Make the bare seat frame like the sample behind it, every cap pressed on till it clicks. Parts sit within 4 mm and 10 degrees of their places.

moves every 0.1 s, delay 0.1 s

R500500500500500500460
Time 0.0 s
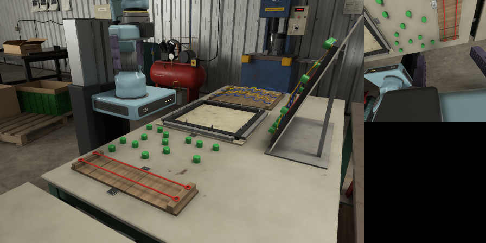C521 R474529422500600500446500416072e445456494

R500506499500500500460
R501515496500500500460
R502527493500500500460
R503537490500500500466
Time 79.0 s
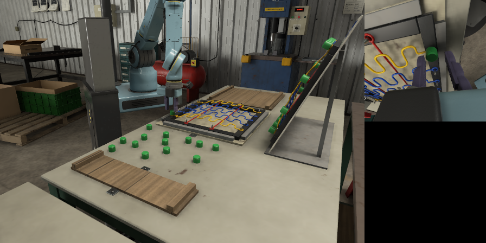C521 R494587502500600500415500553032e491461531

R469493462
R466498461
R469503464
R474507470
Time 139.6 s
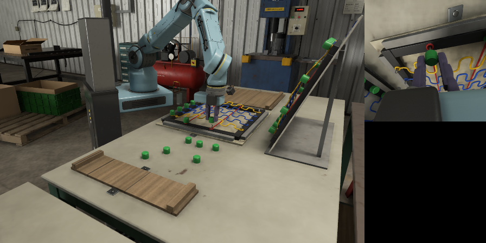C521 R532585465500600500416500554021e515483526

hold
hold
R500501500
R500503500
R500505500
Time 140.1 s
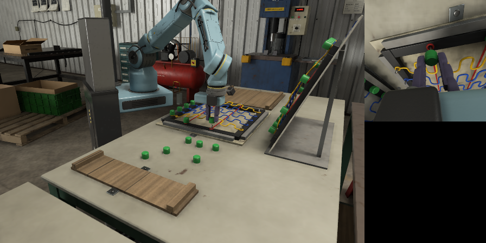C521 R532586465500600500416500554021e516483526

R500506500
R500506501
R500506501
R500506500
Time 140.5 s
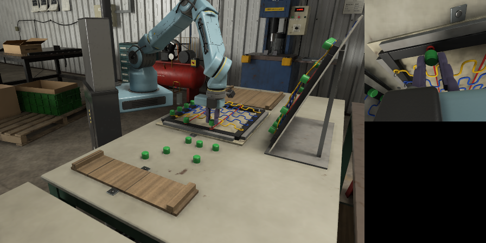C521 R532588465500600500416500554021e516485525

R500506500
R500505500
R500505500
R500506500
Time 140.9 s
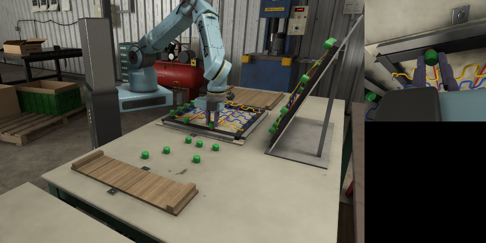C521 R532591465500600500416500554021e517486525

R500506500
R500507500
R500505500
R500503500
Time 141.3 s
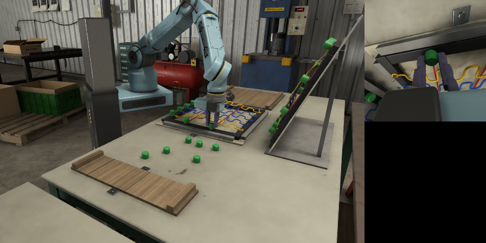C521 R532591465500600500416500554021e517487524

R500501500
R500499500
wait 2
R500499500500500500511
hold
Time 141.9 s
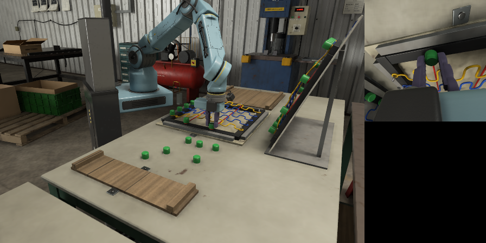C521 R532591465500600500416500554021e517486524

hold
hold
R499495499
R498486497
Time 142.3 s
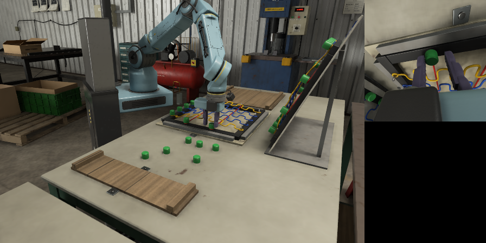C521 R532591465500600500416500554032e517486524

R490482490
R475486477
R462492468
R458497465
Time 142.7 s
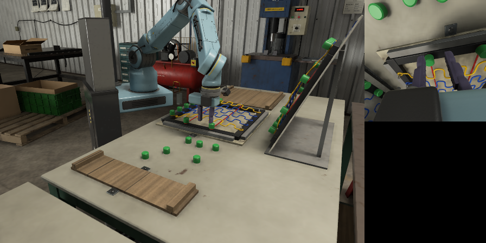C521 R525585458500600500416500554032e513484523

R459499466
R459500465
R458500465
R458500465
